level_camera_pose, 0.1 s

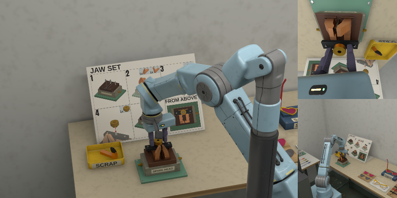R -27 950 1367, 0 100 -1, -91 -1 -42, 38. Base. Camera 1877, -2 50 87, 100 4 0
R493738592500600499409499458038 B500500500

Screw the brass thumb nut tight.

R495738590500600499441499419038
